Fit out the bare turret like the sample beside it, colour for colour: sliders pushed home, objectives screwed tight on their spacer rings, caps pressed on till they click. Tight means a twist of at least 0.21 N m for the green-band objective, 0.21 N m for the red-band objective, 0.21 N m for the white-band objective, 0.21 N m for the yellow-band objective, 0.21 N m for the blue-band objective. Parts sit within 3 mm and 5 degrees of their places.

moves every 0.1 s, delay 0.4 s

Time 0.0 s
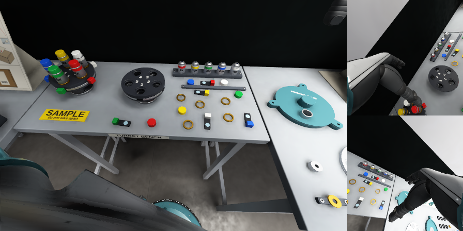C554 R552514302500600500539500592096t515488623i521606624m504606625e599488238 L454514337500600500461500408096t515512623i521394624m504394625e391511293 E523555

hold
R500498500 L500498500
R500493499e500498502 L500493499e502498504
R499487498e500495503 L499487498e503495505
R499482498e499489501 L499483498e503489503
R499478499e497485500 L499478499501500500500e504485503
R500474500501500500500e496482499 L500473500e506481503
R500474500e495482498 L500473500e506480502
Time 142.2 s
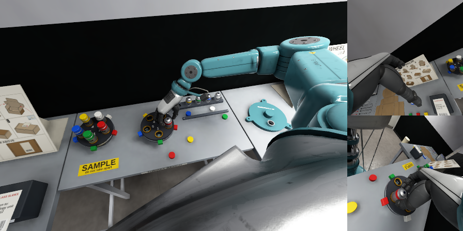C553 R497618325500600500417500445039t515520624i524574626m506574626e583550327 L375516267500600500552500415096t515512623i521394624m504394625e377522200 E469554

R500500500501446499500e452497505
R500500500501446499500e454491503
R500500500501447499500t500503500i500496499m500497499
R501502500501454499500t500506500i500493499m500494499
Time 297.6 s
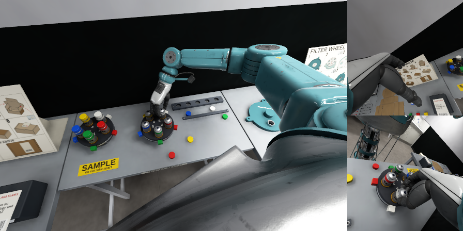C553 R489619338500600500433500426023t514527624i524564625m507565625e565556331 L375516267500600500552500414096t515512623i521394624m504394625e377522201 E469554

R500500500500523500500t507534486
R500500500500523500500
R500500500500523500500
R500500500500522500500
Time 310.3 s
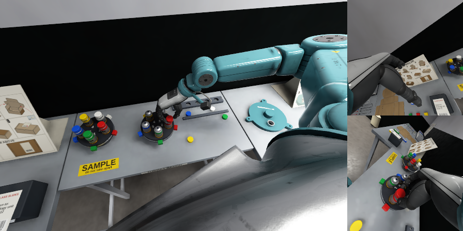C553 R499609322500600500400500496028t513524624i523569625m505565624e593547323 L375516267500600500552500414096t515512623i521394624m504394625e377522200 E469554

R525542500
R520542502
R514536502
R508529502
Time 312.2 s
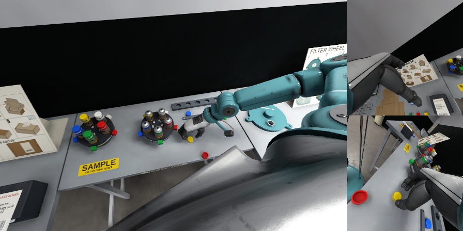C553 R522637316500600500400500496038t515520624i524573625m506573625e605551312 L375516267500600500552500414096t515512623i521394624m504394625e377522201 E469554

Rt500503500i500495500m500494500
Rt500504500i500494500m500494500
Rt500499500i500494500m500497500
Rt500503499i499498499m500498498
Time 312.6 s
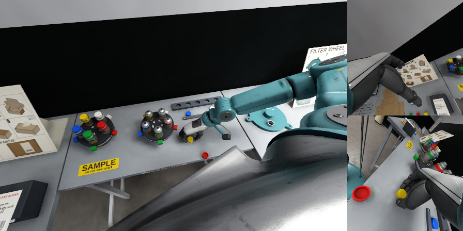C553 R522644316501600500400501496030t515523624i524569625m506568626e603553313 L375516267500600500552500415096t515512623i521394624m504394625e377522201 E469554

Rt501512497i499496498m500495497
Rt502521494i498494497m499492496
Rt502522494i498491497m499491497
hold
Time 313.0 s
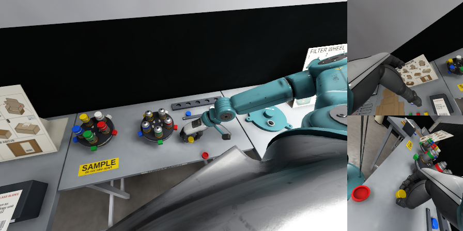C553 R522644316500600500400500497023t515525624i524563626m507563626e603553314 L375516267500600500552500415096t515512623i521394624m504394625e377522201 E469554

R500499500m500490496
R500494500i499490497
R500487499
R501475493
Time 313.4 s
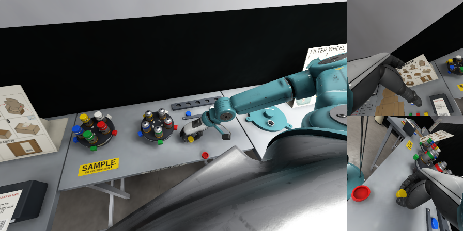C553 R522644316500600500400500497020t516527624i524562625m506562625e603553313 L375516267500600500552500414096t515512623i521394624m504394625e377522201 E469554

R501463489
R493455490
R484453493
R473457500
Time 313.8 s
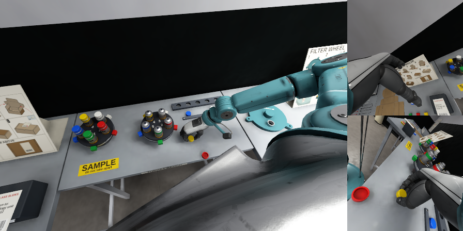C553 R522641316500600500400500496020t516527624i524562625m506562625e604552313 L375516267500600500552500414096t515512623i521394624m504394625e377522201 E469554

R465462506
R459469511
R456475515e464500529
R455481519
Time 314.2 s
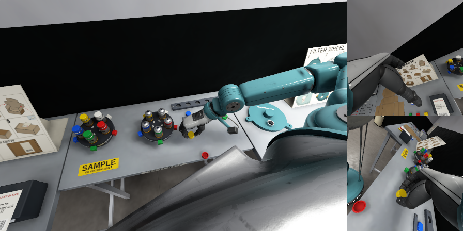C553 R519623312500600501400500497020t516527624i524562625m506562625e608546310 L375516267500600500552500414096t515512623i521394624m504394625e376522201 E469554

R454486522
R454494525
R456501527500500501500
R464507525
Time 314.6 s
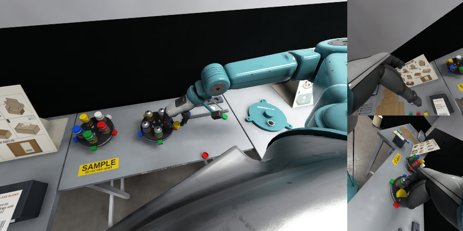C553 R505611316501600500400501496020t516527624i524562625m506562625e597546320 L375516267500600500552500415096t515512623i521394624m504394625e377522201 E469554

R474511522
R485511515
R493509509
R497505505
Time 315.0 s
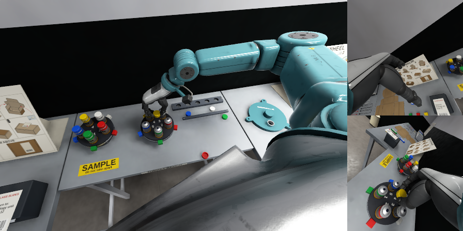C553 R483606327501600500400501496020t516527624i524562625m506562625e578548329 L375516267500600500552500415096t515512623i521394624m504394625e377522200 E469554

R499503503
Rt500519494i498491497
R500501500
hold
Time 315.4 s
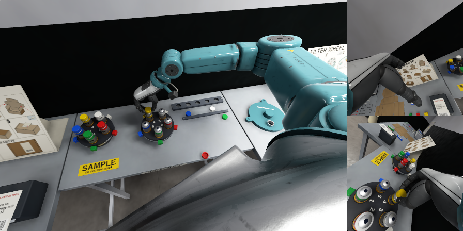C553 R475611334500600500400500496020t516527624i524562625m506562625e570551331 L375516267500600500552500415096t515512623i521394624m504394625e377522200 E469554

hold
hold
R500502500t503528490i498486495m499486494
R500505500t503533487i497484494m499484492
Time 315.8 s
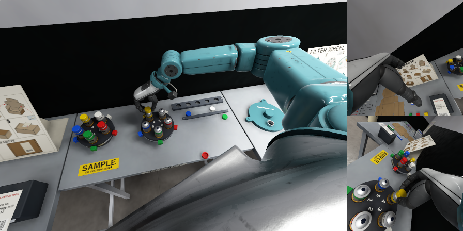C553 R475611335500600500400500496020t515527624i524562625m506562625e569551331 L375516267500600500552500414096t515512623i521394624m504394625e377522201 E469554

R500507500t504534486i497483494m499482492
R500508500i497482494e497499501
R500508500e497499501
R499507501e499503500
R500507500
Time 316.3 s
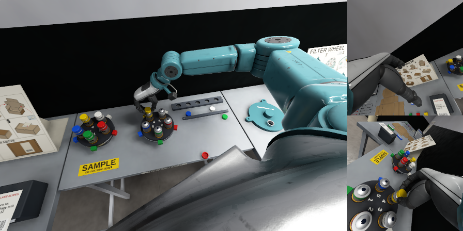C553 R475612335500600500400500496019t515528624i524562625m506562625e569552331 L375516267500600500552500415096t515512623i521394624m504394625e377522201 E469554

R501507500
R501509500
R501511500
R501511500
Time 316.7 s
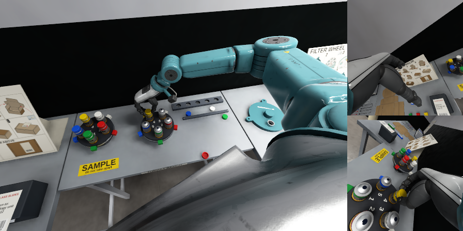C553 R474615335500600500400500496018t515528624i525561625m505561625e568552331 L375516267500600500552500415096t515512623i521394624m504394625e377522201 E469554

R501510500
R501506500
R501501500
R501501500
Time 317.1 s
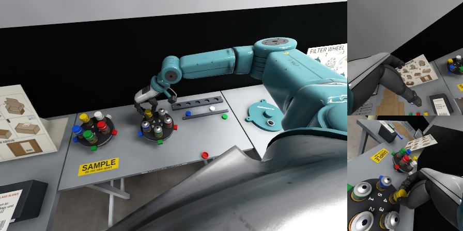C553 R474616335499600501400499496018t515528624i525560625m505561625e568553331 L375516267500600500552500414096t515512623i521394624m504394625e376522201 E469554

R501501500
hold
hold
Rt503527491i497488495m500487494
